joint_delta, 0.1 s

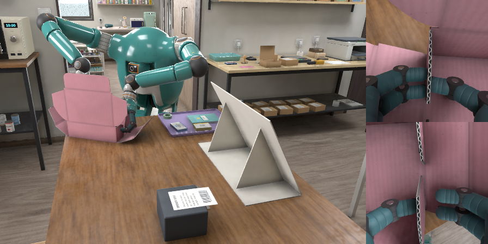R joints 137 64 -122 118 -98 50 -5, 511 -165 49, 26 1 -97, -3 -100 -2, 19, tips 0 -19 129, 12 17 130, -12 17 130. L joints 104 49 -85 109 -139 75 3, 593 64 31, 63 -2 -78, -3 -100 1, 0, tips 0 9 128, 12 -6 130, -12 -6 130. Torso joints 372. Base. Camera 1648 544 545, -91 -18 -38, -20 98 2

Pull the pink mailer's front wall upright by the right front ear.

R499501500500500500499495t500504500i500496500m500496500 L498499499497500496499500t500489492i500510495m500512491 B500500500
